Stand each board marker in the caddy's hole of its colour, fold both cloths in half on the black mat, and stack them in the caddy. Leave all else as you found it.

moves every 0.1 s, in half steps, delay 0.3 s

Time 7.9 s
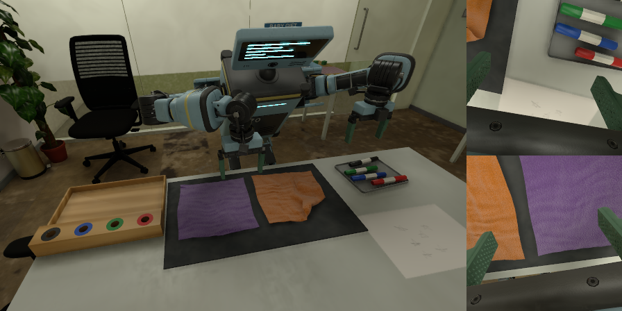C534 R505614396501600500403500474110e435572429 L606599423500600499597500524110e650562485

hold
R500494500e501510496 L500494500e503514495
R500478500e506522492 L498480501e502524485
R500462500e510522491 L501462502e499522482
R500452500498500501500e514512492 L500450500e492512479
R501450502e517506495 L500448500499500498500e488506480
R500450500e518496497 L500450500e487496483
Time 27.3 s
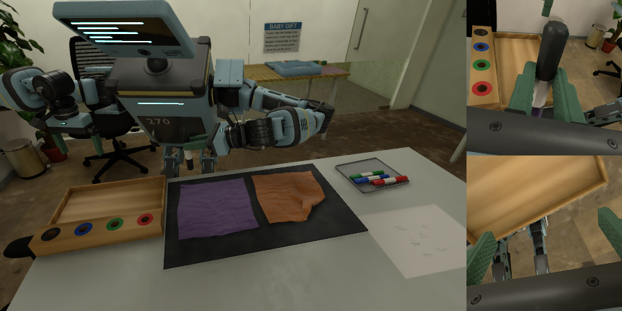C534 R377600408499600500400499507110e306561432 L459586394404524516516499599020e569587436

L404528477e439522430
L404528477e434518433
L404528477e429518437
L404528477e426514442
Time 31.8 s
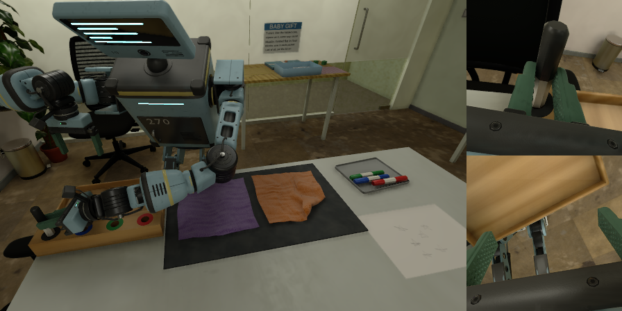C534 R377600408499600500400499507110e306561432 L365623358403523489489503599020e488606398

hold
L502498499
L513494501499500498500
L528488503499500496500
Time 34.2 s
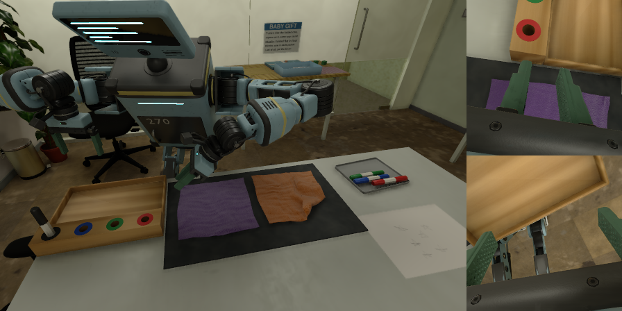C534 R377600408500600500400500507110e306561432 L461611384431572491488501599029e565564429

L615504533502500479500
L615504533504502478500
L615504533504502478500
L614502531504500478500
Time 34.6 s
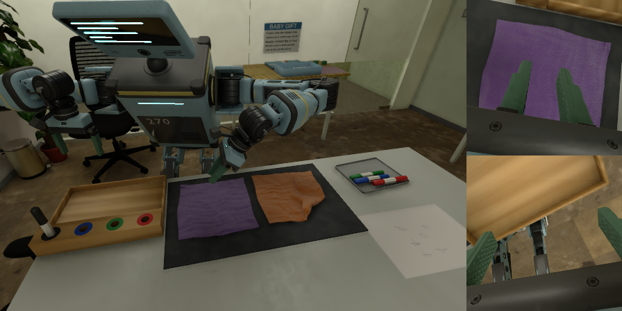C534 R377600407500600500400500507110e306561432 L485612391443581491486501599029e575568447

L616502530504500478500
L616502530504500478500
Re499500498 L615504533504500478500e504530561
L617502532504500476500e501534556
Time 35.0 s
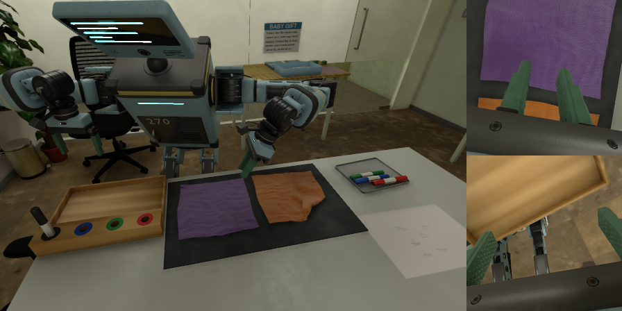C534 R377600408499600500400500507110e306561432 L509612397456589494486500599029e579573463

L617502532504500476500e500524552
L617502532504500478500e499508550
L617502534504500478500e496510547
L617500534504500478500
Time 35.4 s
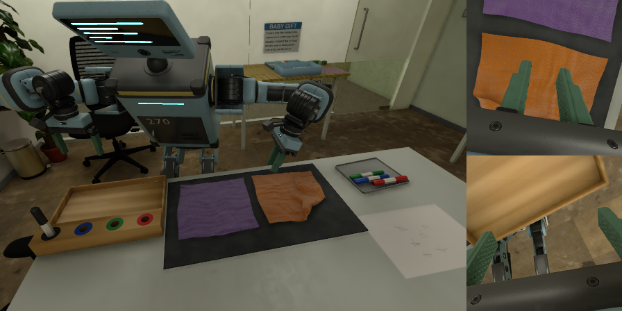C534 R377600408499600500400500507110e306561433 L534613404470595495485501599029e579579476

L617498532504500478500
L617500534506500478500e496494538
L617500534504500478500e496480538
Re502500499 L617500534504500478500e496466536
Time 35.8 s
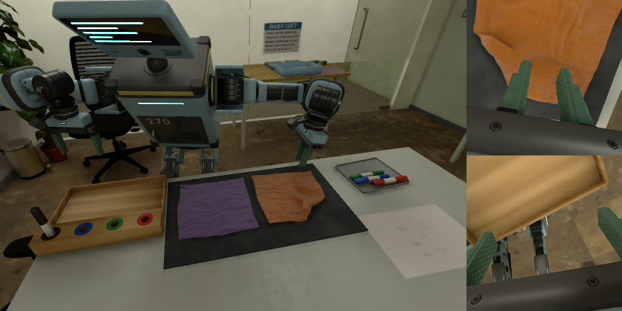C534 R377600408499600500400499507110e306561433 L558613411485599497485500599029e578581486

Re502502499 L617498534504500478500e496460530
L617498532504500478500
L614508531504500478500
L610518530503500481500
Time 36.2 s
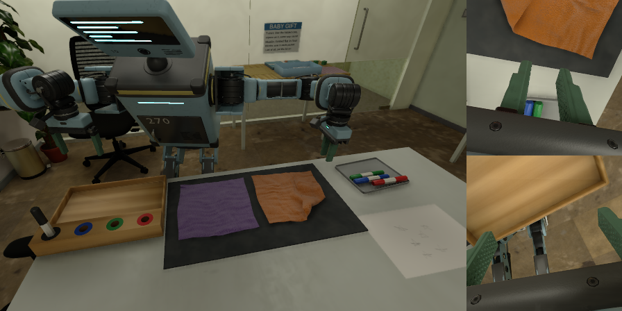C534 R377600408499600500400499507110e306561433 L583613418500600500484500599029e577575494

L602538530503500482500
L595552530503500482500e497502511
L590560527502500485500e498506507
L583558523501500487500e500504500
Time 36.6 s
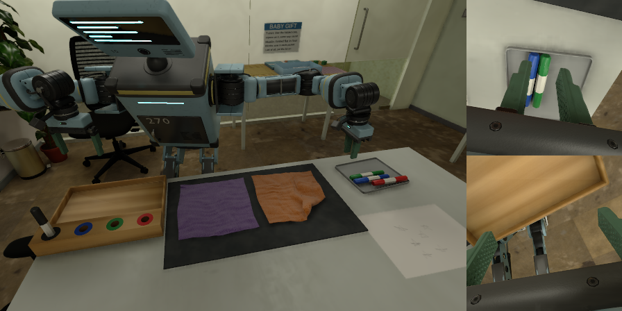C534 R377600408499600500400499507110e306561432 L605618424513599502484500599029e576572497

L563546518502502491500e502502493
L540530510502502493500
L520514505
hold
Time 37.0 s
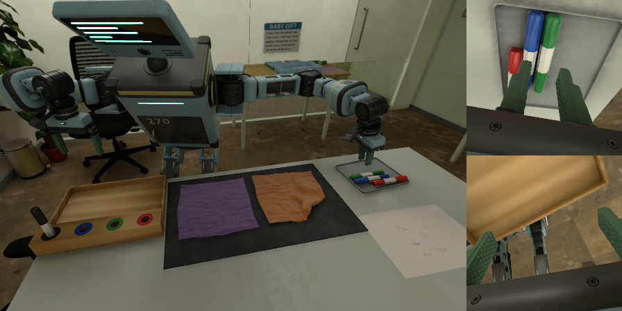C534 R377600408499600500400499507110e306561432 L622629429522598504484500599029e576573497

hold
hold
L496510499500498500500
L492522500500496500500
L488534501500494500500
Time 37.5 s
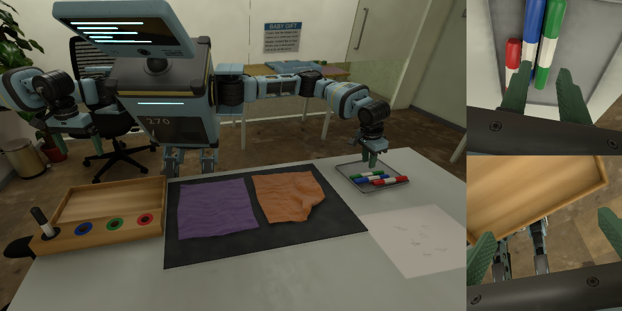C534 R377600408499600500400499507110e306561432 L625631430523597504484500599029e577573497

L486540502499492498500
L490540501
L494536500498498501500
L498530499
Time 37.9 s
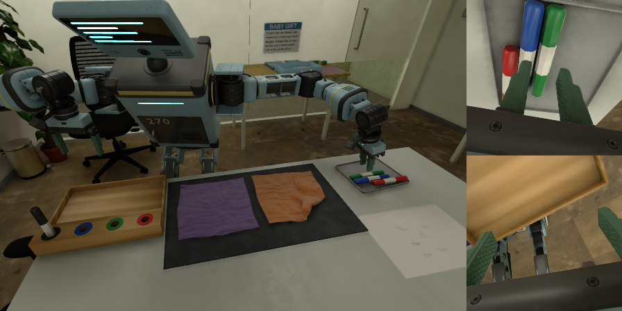C534 R377600408499600500400499507110e306561432 L623637430523597505480500598029e576574497

L500524500
L499520502
L499522502502500501487
L499524502
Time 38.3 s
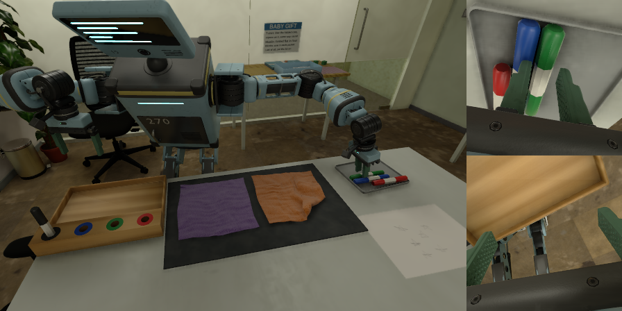C534 R377600408499600500400500507110e306561432 L622643430524597504479501598028e577574497

hold
L500524506
hold
hold
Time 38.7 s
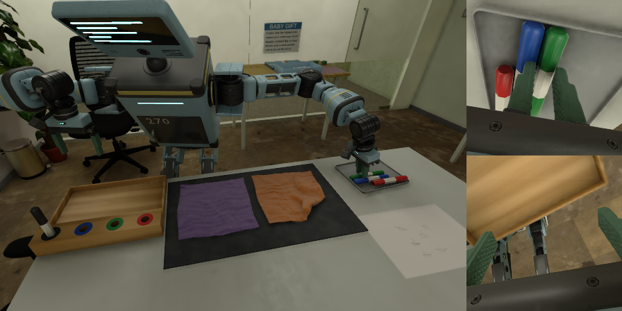C534 R377601408500600500400500507110e306561432 L622643429525597503479503598016e577574497

L500518506505502503494e500508500
L500512508
L500508506
L499502504502502501500
hold
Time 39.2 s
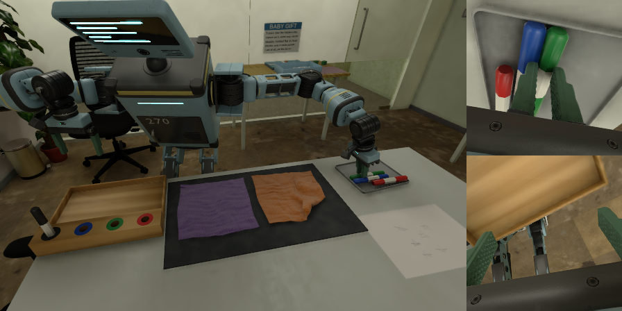C534 R377600408500600500400500507110e306561432 L621643430524597503479502598010e576575497

L501504502
L500506500
hold
hold
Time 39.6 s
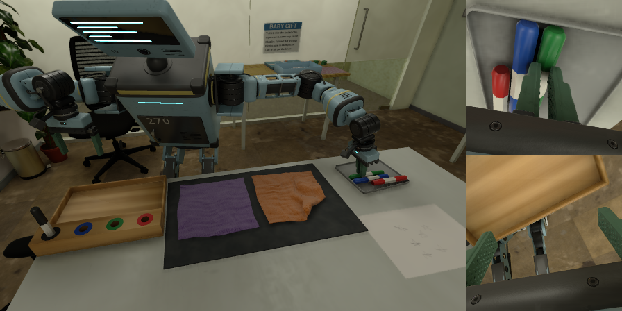C534 R377600408499600500400499507110e306561432 L621643431524597504480501598010e576574498

hold
L501504502
L500502506
L497502513
L497502518
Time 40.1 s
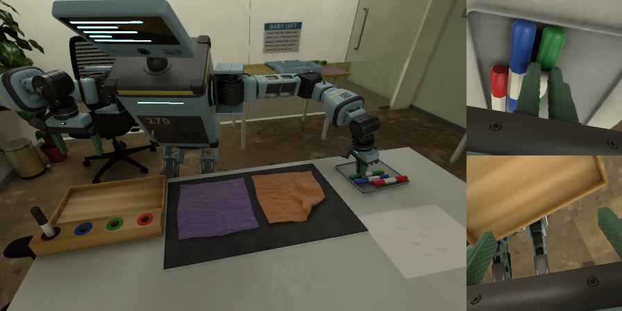C534 R377600408499600500400500507110e306561433 L621643431524597504480501598010e576574498

L495502520
L496502522
L497502519
L497502513
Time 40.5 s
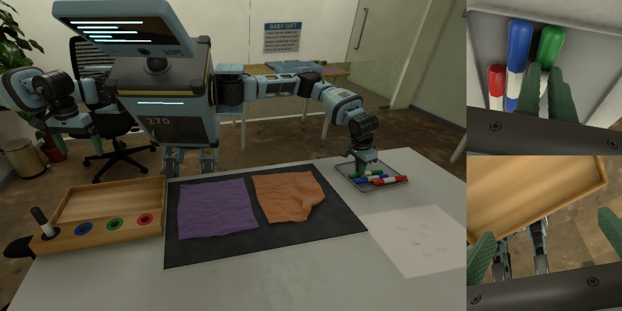C534 R377600408499600500400499507110e306561432 L621643433524597503480501598010e575574501

hold
hold
L501502502
hold
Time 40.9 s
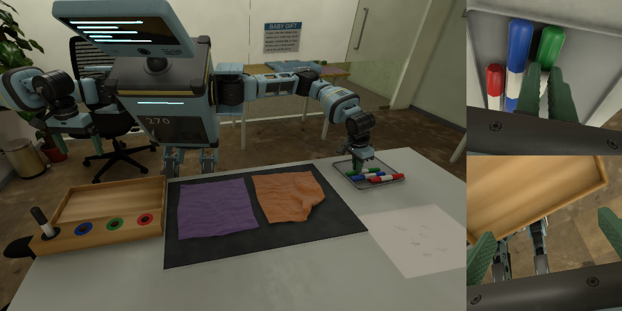C534 R377600408499600500400499507110e306561432 L620643436524597504480501598010e575574503

hold
L502500499
L502496499500500500490
L503496495
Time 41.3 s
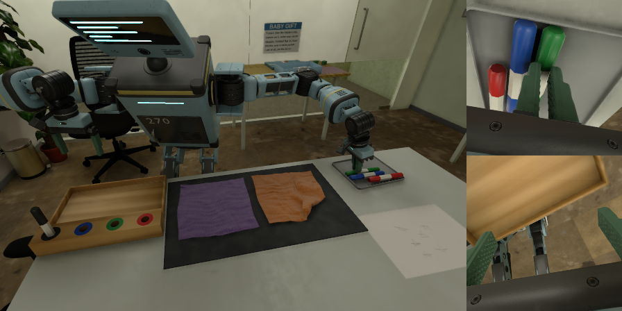C534 R377600408499600500400499507110e306561432 L620643436524597504480501598010e574574503

L502498491
L502502493
L501504498
L500504500
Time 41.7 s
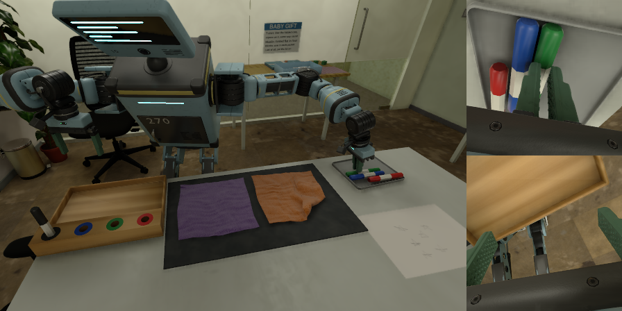C534 R377600408499600500400499507110e306561432 L620642435524597503480501598010e575574502

hold
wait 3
L499502504
L498502509
L496502516
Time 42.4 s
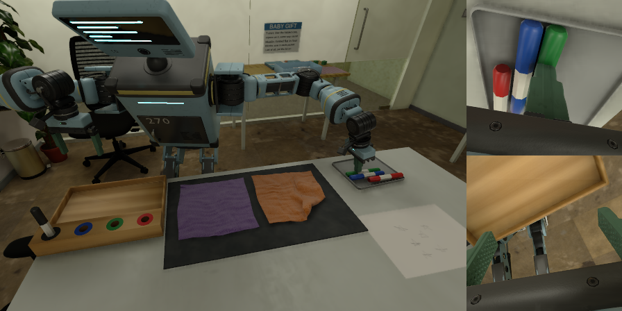C534 R377600408499600500400499507110e306561432 L620643435524597504480501598000e575574502

L495502520
L496502522e493504519
L496502522e491506521
L495502518
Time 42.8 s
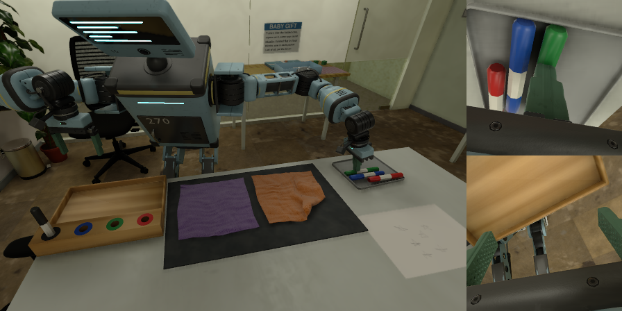C534 R377600408499600500400499507110e306561432 L619643438524597503480501598000e574573505

L495502514
L498502507
hold
hold
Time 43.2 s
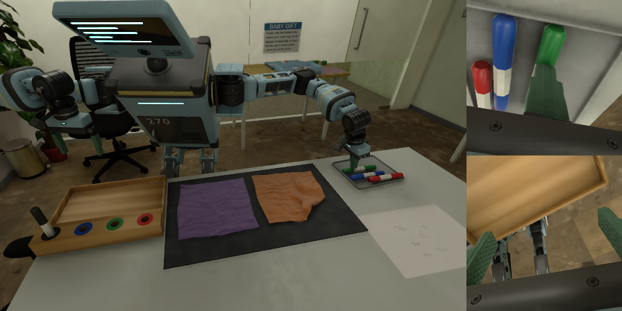C534 R377600408499600500400499507110e306561432 L618643442524597503480501598000e572574508

L502492499
L501482496502500499537
L504476476
L506474455
L508482448
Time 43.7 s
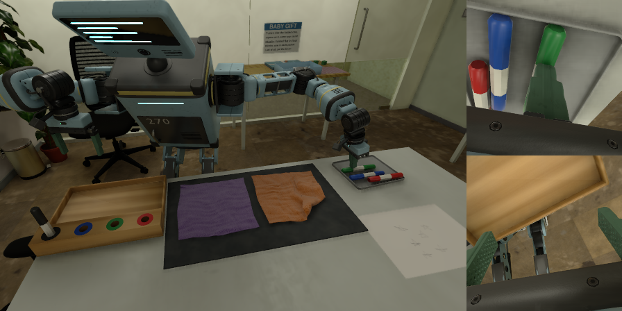C534 R377600408499600500400499507110e306561432 L619642442524597504480501598000e572573508

L508490454501500502500
L503496472
hold
hold
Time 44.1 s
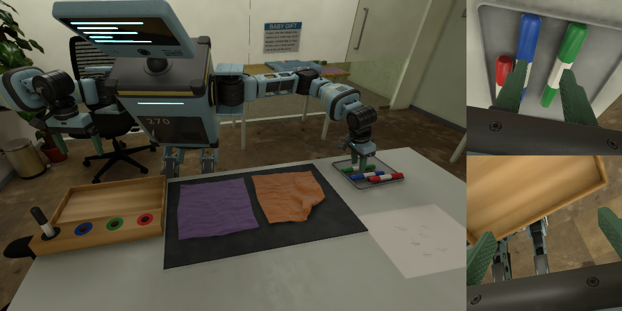C534 R377600407499600500400499507110e306561432 L620637433524597504480500598037e576573500

hold
L506510498499502498494
L510520497
L508530498e501510496
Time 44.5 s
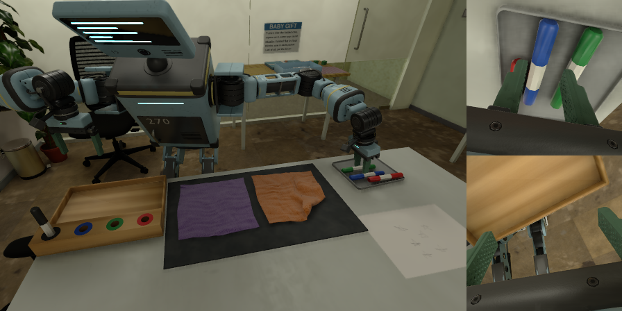C534 R377600408499600500400499507110e306561432 L620637431523597505480500598037e576573499

L505536496
L503534497498502501500
L500528500
L499520502500500500500
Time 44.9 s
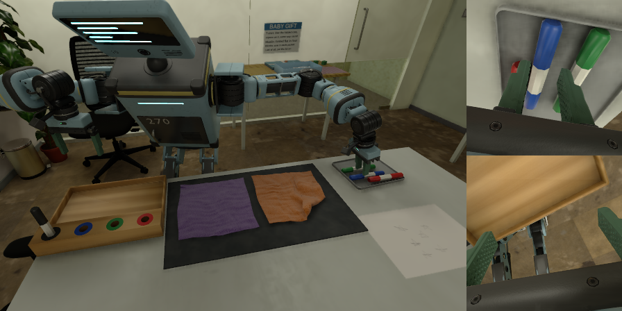C534 R377601408499600500400499507110e306561432 L621642430524597504481500598031e576574497

L500512500
hold
L500502500
L500502500500500500485
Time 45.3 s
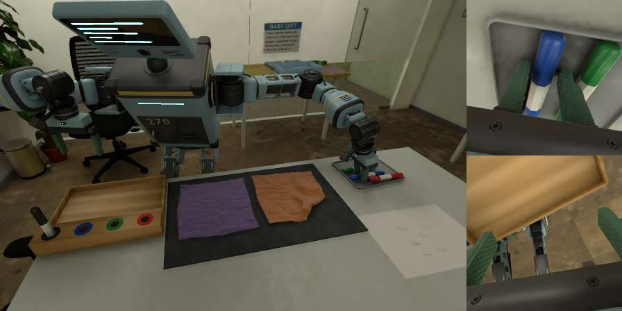C534 R377600408499600500400499507110e306561432 L622647430524597504481501598031e577574496

hold
L500500500
hold
hold
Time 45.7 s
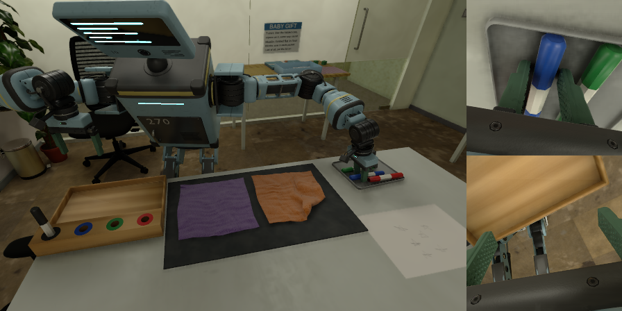C534 R377600408499600500400499507110e306561432 L622648430524597504481501598022e577574496

hold
L494484500501500502500
L485466500499500504500
L475440499500500506500
L462422498501498510500e495498518
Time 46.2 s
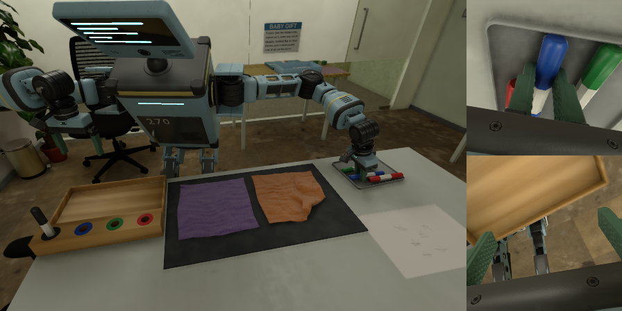C534 R377600408499600500400499507110e306561432 L622648430524597504481501598019e577574496

L440420494500498515500e495502518
L424428488498500517500e495500514
L408440484497500519500e498500507
L400448482497500519500e499502502
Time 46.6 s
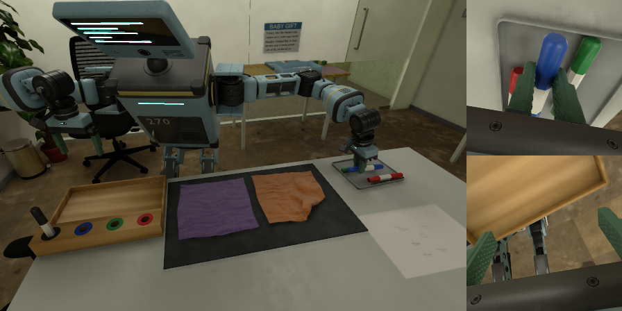C534 R377600408499600500400499507110e306561432 L615634430518598503481500598019e576574500

L395450479497500519500e500502500
L395454479498500521500e503502489
L394454477498502521500e505498486
L392456478498502521500e505486486
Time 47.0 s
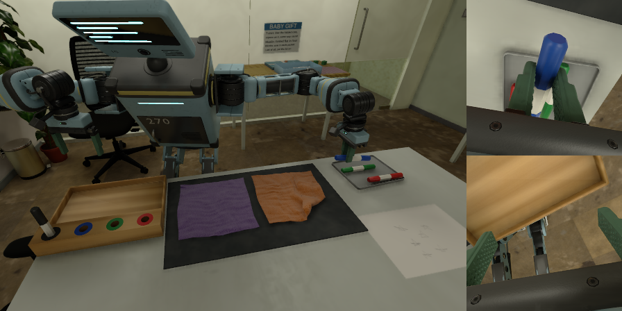C534 R377601408499600500400499507110e306561432 L595621427505600501481500598019e575574501

L388466479498500521500e505490482
L386476477496500522500
L385486476496500524500
L383494476496500524500
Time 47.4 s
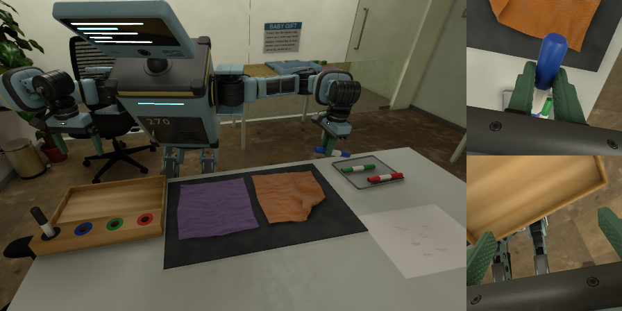C534 R377600408499600500400499507110e306561432 L572611422490600499482499598019e576572498

L382496477496502524500e507506467
L382496477496502522500e508508461
L381496475496500522500e508504452
L380496477496500524500
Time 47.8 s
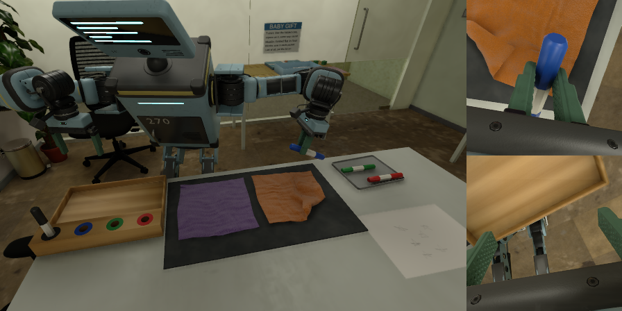C534 R377600408499600500400499507110e306561432 L548608418475597497483499599019e578572493

L382494477496500524500
L382494477498500523500
L382494477496500522500
L382494477496500522500
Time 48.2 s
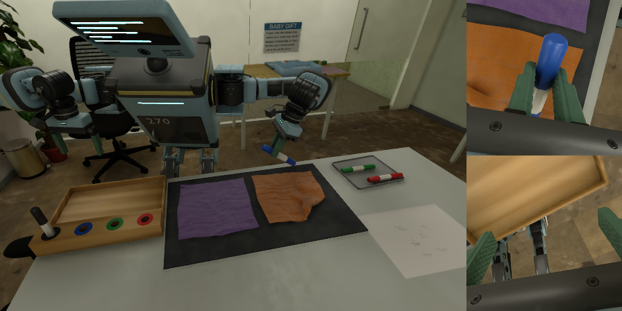C534 R377600408499600500400499507110e306561432 L523607414460592495484498599019e579572483

L382494477496500524500
L381494475496500524500
L382494477496500524500
L382492477496502522500
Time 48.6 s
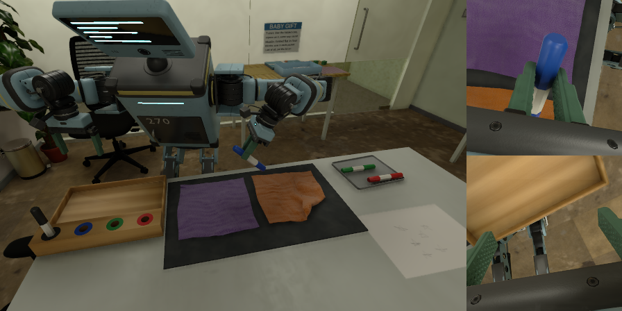C534 R377600408499600500400499507110e306561432 L498606409447584493485498599019e579571467

L382492477496502522500e470502398
L386492477496500522500e466496406
L410496483497500518500e467498426
L437498488499500513500e477502448
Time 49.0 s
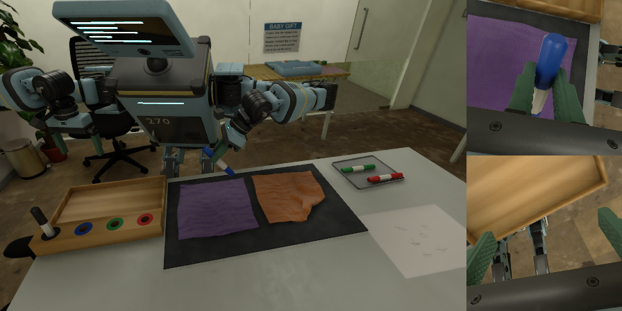C534 R377600408499600500400499507110e306561432 L473604404434575492487499599019e574572446

L452500490499500511500e479502460
L454500492498500509500e479496462
L454500492498500509500e478466465
Re500500500 L457502493500500508500e473432470
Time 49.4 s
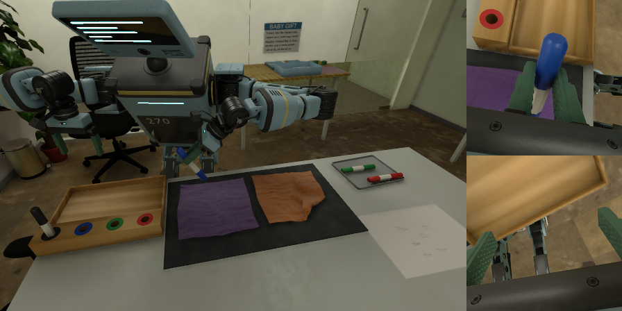C534 R377601408499600500400499507110e306561432 L456604401426567492487498599019e568572433

L465500493500500506500e473410476
L469504494500500506500e468410480
L471504493500500506500e459418480
L471504493499500504500e457428479
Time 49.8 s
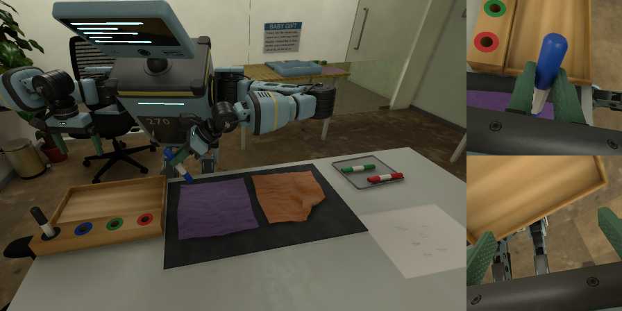C534 R377600408499600500400499507110e306561432 L447604400422562491488498599019e562560426

L469504494499500504500e452438478
L467504494499500504500e448442477
L448504492498500509500
L425506485497500513500e388428454
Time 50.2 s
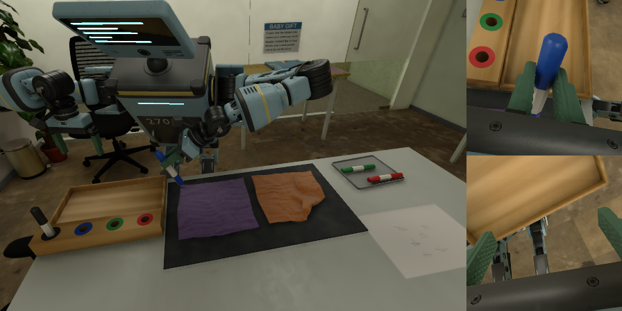C534 R377600408499600500400499507110e306562432 L440604398420559491488499599019e553544421

L425508485497500513500e397456456
L442506487499500511500e435486466
L469502494500500506500e468500480
L489500499e490502492
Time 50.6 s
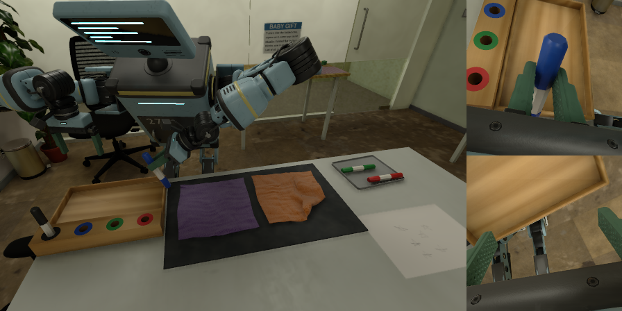C534 R377601408499600500400499507110e306562432 L428606396416553491488499599019e534532413

L498500501e498502499
hold
hold
L494500493499500502500
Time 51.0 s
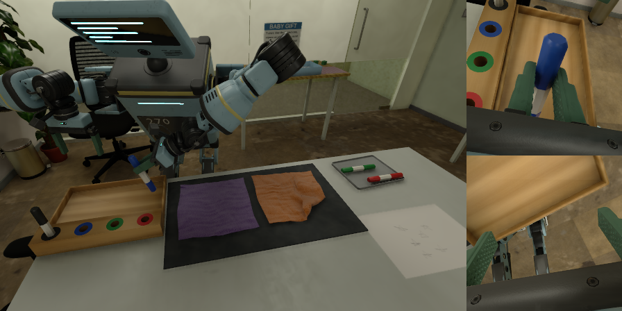C534 R377600408499600500400499507110e306562432 L422606395414550490488499599019e529532410

L481498483499500504500e498526484
L461498465498500509500e500554469
L443496445497500513500e492582457
L429496432498500517500e482600451
